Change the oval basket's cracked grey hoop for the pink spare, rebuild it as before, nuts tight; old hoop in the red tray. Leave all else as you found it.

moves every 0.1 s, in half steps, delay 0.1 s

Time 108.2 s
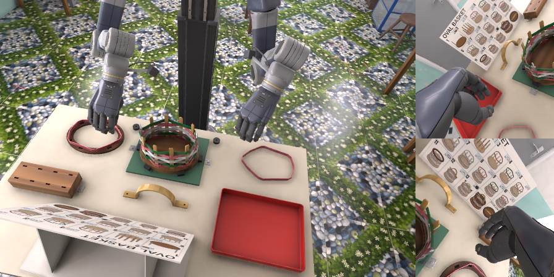C551 R444661386484599498489496401017t515530625i521563626m504563625r487564622l473565609e415648467 L536650379500600500564500576017t515469624i521437626m504437626r487436621l473434609e560651453

R602500472504482500500e504470414
R600500472504484500500e518470416
R592500476502486500500e526472428
R578498480500486500500
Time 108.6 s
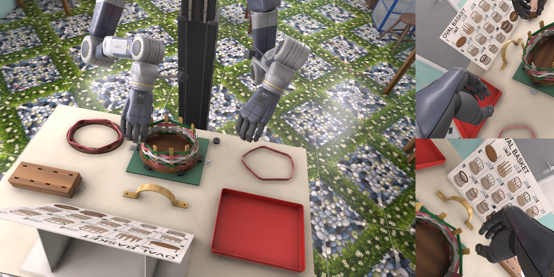C551 R463661380483598499499499400017t515530625i521563626m504563625r487564622l473565609e417643453 L536650379500600500564500576017t515469624i521437626m504437626r487436621l473434609e560651453

R548498490500492500500
R516500498
R500500502
hold
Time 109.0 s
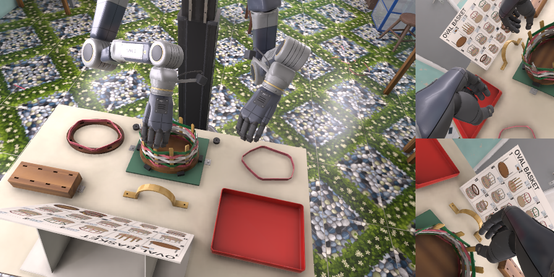C551 R474661377482598499505500400017t515530625i521563626m504563625r487564622l473565609e421639444 L536650379500600500564500576017t515469624i521437626m504437626r487436621l473434609e560651453

hold
R498514502
R498534502
R500546502
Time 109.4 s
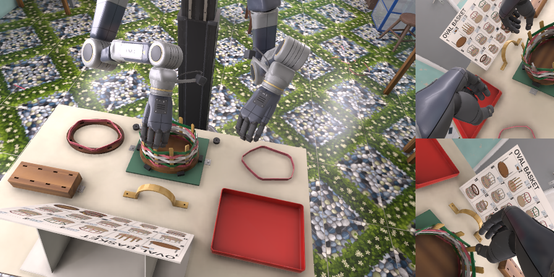C551 R474662377482598499505500400017t515530625i521563626m504563625r487564622l473565609e421640445 L536650379500600500564500576017t515469624i521437626m504437626r487436621l473434609e560651453

R500548504
R498540504
R498528502
R500522502
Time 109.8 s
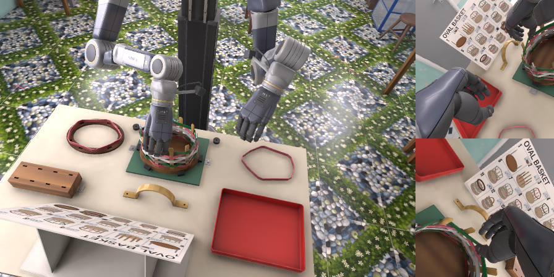C551 R474673377482598499505500400017t515530625i521563626m504563625r487564622l473565609e421643451 L536650379500600500564500576017t515469624i521437626m504437626r487436621l473434609e560651453

R500522502
R500516502
hold
hold
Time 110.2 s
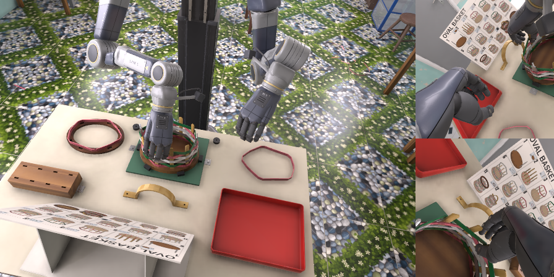C551 R474677377482598499505500400017t515530625i521563626m504563625r487564622l473565609e422644452 L536650379500600500564500576017t515469624i521437626m504437626r487436621l473434609e560651453

Rt500504500i500496500m500498501r500496500l500498500
R498498502t500506500i500494500m500495501r500494500l500496500
Rt500506500i500494500m500495500r500494499l500496500
Rt500506499i500493499m500493499r500494499l500496500
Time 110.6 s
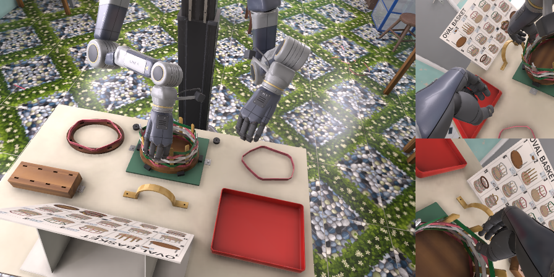C551 R474677377482598499505500400008t515535625i521558626m504559626r487559622l473562609e422644452 L536650379500600500564500576017t515469624i521437626m504437626r487436621l473434609e560651453

Rt500506499i500493499m500494499r500494500l500496500
Rt500505500i500494500m501494500l500496500
R500496502t500502500i500497500m501496500r500496500l500496500
R500484504496494500500t500505498i499498498m500500499r500495500l500493500e490496498
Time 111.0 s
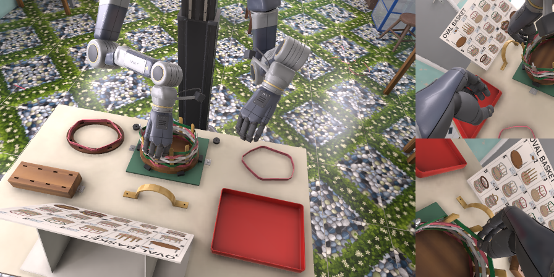C551 R474676377482598499505500400000t515538625i522553626m504553626r487553622l473557609e422644452 L536650379500600500564500576017t515469624i521437626m504437626r487436621l473434609e560651453

R500468504490490500500t501512495i499495497m500499498
R498452504490490500500t502517493i499493496m500498498
R498444504494494500500t502515494i499492497m500496498
R498442502i499490497m500495498l500499500
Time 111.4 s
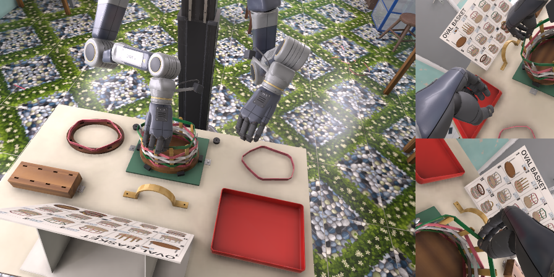C551 R474667377483598492512494401000t515541623i521553625m504554625r487549622l472551609e419643452 L536650380500600500564500576017t515469624i521437626m504437626r487436621l473434609e560651453

R498444502498498500500i499490496l500499500
R494458504
R484474506500500500500
R476486508
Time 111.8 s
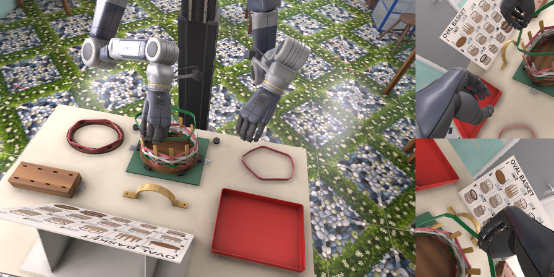C551 R472658377483598491513493401000t515541623i521553625m504553625r487549622l472550609e419641449 L536650379500600500564500576017t515469624i521437626m504437626r487436621l473434609e560651453

R468492510e482502516
R442498518e472510540
R416500524
R400500528
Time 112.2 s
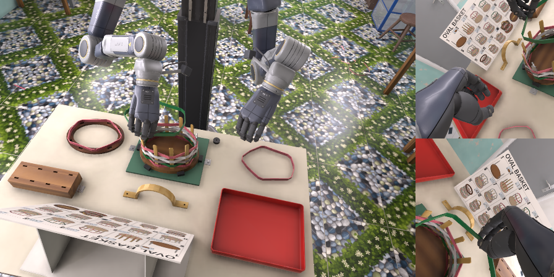C551 R460657380483598491512493401000t515541623i521553625m504553625r487549622l472550609e413644458 L536650379500600500564500576017t515469624i521437626m504437626r487436621l473434609e560651453

R392500530
R390500532e490518584
R390498532
R390498530
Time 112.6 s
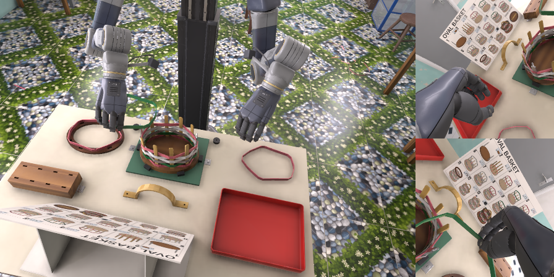C551 R437657387483598491513493401000t515541623i521553625m504553625r487549622l472550609e412649477 L536650380500600500564500577017t515469624i521437626m504437626r487436621l473434609e560651453

R390500530
R392508530
R398520528e510502544
R418542524502500502500
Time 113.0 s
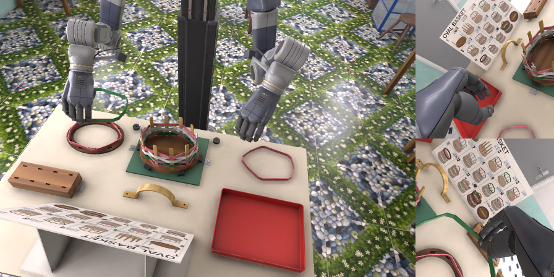C551 R414659393483598491513493401000t515541623i521553625m504553625r487549622l472550609e415650489 L536650380500600500564500576017t515469624i521437626m504437626r487436621l473434609e560651453

R444566518
R470586510e592520516
R488594504500500500500e634520488
R500590500e638510470
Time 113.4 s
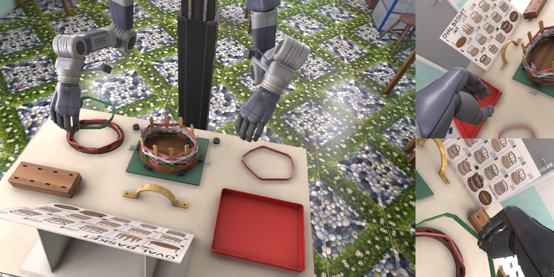C551 R405677395483598491512493401000t515541623i521553625m504553625r487549622l472550609e435654492 L535650380500600500564500576017t515469624i521437626m504437626r487436621l473434609e560651453

R504584502e600500476
R502554504e550498488
Rt501513495
R496500504
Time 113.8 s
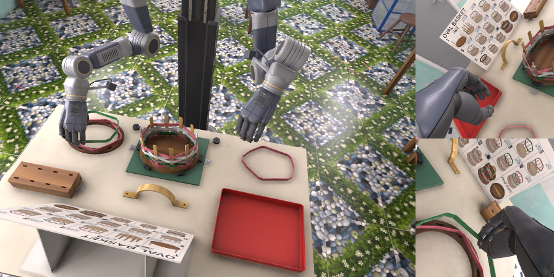C551 R406689395483598491513493401000t515541623i521553625m504553625r487549622l472550609e449654488 L536650379500600500564500576017t515469624i521437626m504437626r487436621l473434609e560651453

hold
hold
hold
hold
R500498500
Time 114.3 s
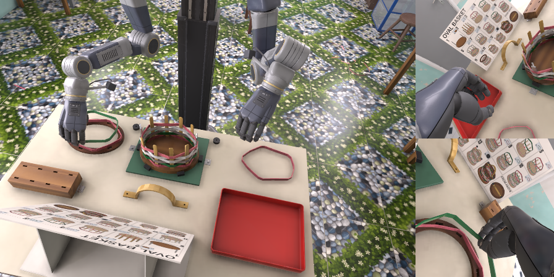C551 R406689395483598491513493401000t515541623i521553625m504553625r487549622l472550609e449654488 L536650379500600500564500576017t515469624i521437626m504437625r487436621l473434609e560651453

hold
R500498502
hold
hold
R502518504
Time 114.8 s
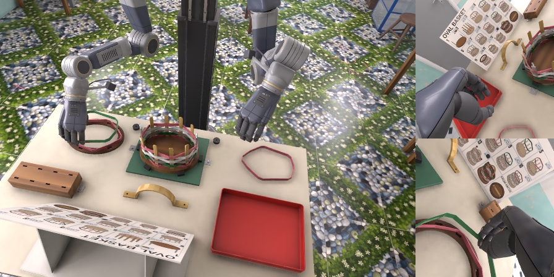C551 R406689395483598491513493401000t515541623i521553625m504553625r487549622l472550609e448654489 L536650379500600500564500576017t515469624i521437626m504437626r487436621l473434609e560651453

R502534506e518498500
R502534506
R500524504t500510496i500492497m501496498
Rt500503499i500497499m500499499
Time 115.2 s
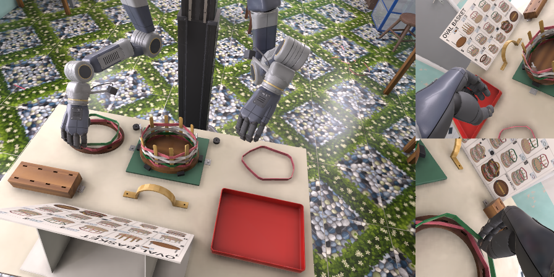C551 R406695395483598491513493401000t515541623i521553625m504553625r487549622l472550609e452654488 L536650379500600500564500576017t515469624i521437626m504437626r487436621l473434609e560651453

R500502502t500499500i500501500m500501500r500501500l500501500
Rt500498500i499503500m500502500r500503500l500503500
Rt500497500i500504500m500503500r500504500l500504500
Rm500503500
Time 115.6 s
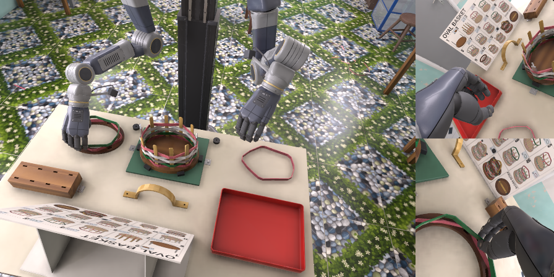C551 R406696395483598491513493401001t515539624i521555625m504555625r487550622l472551609e452654488 L536650379500600500564500576017t515469624i521437626m504437626r487436621l473434609e560651453

Rt500499500m500503500r500504500l500504500
Rt500499500i500501500r500507500l500507500
R500494502t500495500i500504500m500504500r500510500l500509500
R500474502t500494500i500505500m500505500r500509500l500508500
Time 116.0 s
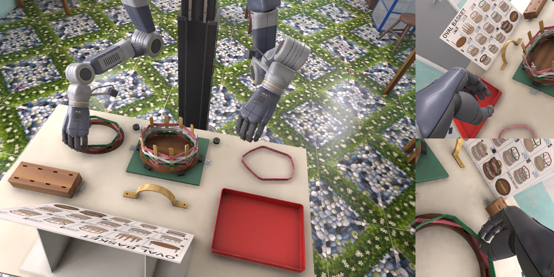C551 R406696395483598491513493401006t515537624i521558625m504558625r487556622l472558609e452654488 L536650379500600500564500576017t515469624i521437626m504437626r487436621l473434609e560651453

R500448502l500506500
R500418502
R502398502i500501500
R510392500t500499501
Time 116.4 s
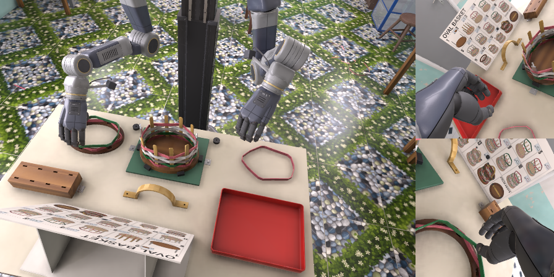C551 R406682395483598491513493401016t515531624i521562625m504563625r487564622l472566609e443654490 L536650379500600500564500576017t515469624i521437626m504437625r487436621l473434609e560651453

R524396496500502498500
R550418490500510498500
R576446484502520498500e434488476
R594472478504526498500
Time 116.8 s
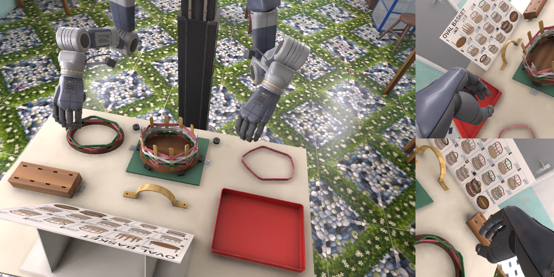C551 R412664394483598492510493401018t515530625i521563625m504563625r487564622l472566609e428654489 L535650380500600500564500576017t515469624i521437626m504437626r487436621l473434609e560651453

R604490476504530500500
R610500476504532498500
R612502474504530498500
R612502474502528498500
